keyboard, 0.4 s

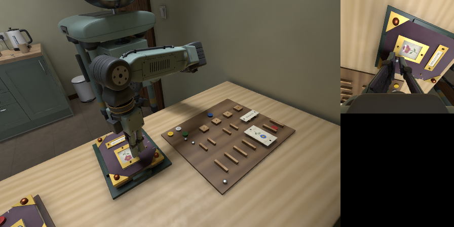R -145 381 365, 0 100 1, -79 -1 62, 9. Base. Camera 1324, -6 58 81, 100 10 0

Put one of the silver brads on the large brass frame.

> a19 s20 x9
